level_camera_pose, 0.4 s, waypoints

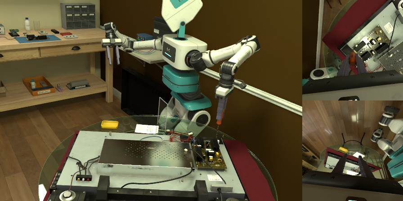R -213 580 1838, 20 82 -54, 93 0 36, 46. L 395 651 1273, 0 100 0, -55 0 -84, 23. Base. Camera 888, 3 42 91, 100 -6 0
R447645709520582446593500536046 L599663568500600500445500416023 B500500500

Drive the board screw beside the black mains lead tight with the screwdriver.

R447645709521582446593500536046 L599664568500600500525500403000
